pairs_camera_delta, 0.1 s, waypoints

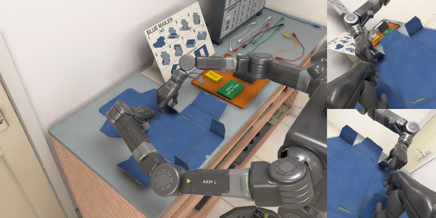R 16 4 1303, -10 78 62, -70 38 -60, 28, tips 16 17 107, 16 76 108, 6 44 74, -10 41 66, -22 39 60. L -69 77 1228, 8 64 77, -57 66 -49, 27, tips 16 -18 107, 16 -77 108, 6 -44 75, -10 -40 66, -22 -39 60. Base. Camera 952, 0 -72 -69

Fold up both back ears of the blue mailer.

R: position x=+9 y=-32 z=-19 rotation rx=+0.3 ry=-0.1 rz=-0.1 grip=+1 thumb thumb_x=+1 thumb_y=+0 thumb_z=+0 index index_x=+0 index_y=+0 index_z=+0 middle middle_x=+0 middle_y=+0 middle_z=+1 ring ring_x=+0 ring_y=+0 ring_z=+0 little little_x=+1 little_y=+0 little_z=+0 | L: position x=-8 y=-20 z=-33 rotation rx=+0.0 ry=-0.3 rz=-0.3 grip=+1 thumb thumb_x=+0 thumb_y=+0 thumb_z=-1 index index_x=+0 index_y=+1 index_z=+0 middle middle_x=+0 middle_y=+0 middle_z=+0 ring ring_x=+0 ring_y=+0 ring_z=+0 little little_x=+0 little_y=+0 little_z=+0 | base forward=+0 left=+0 turn_left=+0.0
